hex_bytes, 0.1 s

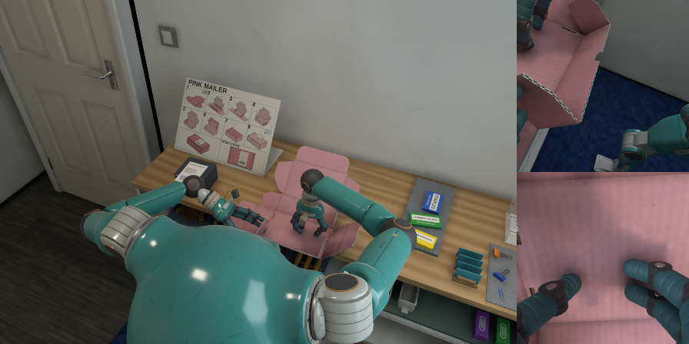R 154 1050 922, 2 100 6, -91 -1 42, 35, tips 0 -27 146, 12 25 146, -12 26 146. L -30 991 864, 79 48 -39, -27 -30 -91, 126, tips 0 75 145, 12 -75 147, -12 -73 147. Base. Camera 1890, -1 65 76, 100 1 0

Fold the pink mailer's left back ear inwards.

80080080080080080099D8008008008008008008008008007E674378680080080000E800800800800800800800800800800800800
